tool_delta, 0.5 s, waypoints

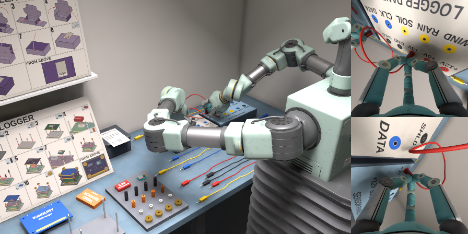R 150 834 1563, -37 68 63, -40 -73 56, 3, tips 0 -3 144, 7 10 147, -8 10 147. L 12 832 1458, 9 76 64, -18 65 -74, 2, tips 0 2 145, 9 -9 147, -8 -9 148. Base. Camera 910, 0 49 87, 100 0 0

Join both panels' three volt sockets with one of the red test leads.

R500505506504500500515t500483502i509501499m492501499 L499496506496501500516t500518502i508499499m491499499 B500500500
